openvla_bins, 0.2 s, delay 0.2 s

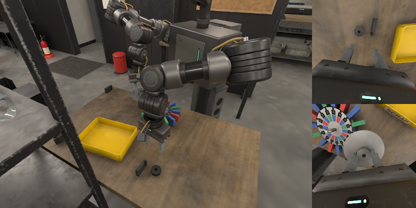R -79 -66 882, 1 80 61, -96 18 -23, 39. L -6 160 640, 1 79 61, -78 -37 50, 55. Base. Camera 641, -1 -80 -60

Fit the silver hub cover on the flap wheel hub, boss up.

156 136 117 128 128 128 0 129 143 131 128 114 117 127 128 128 128
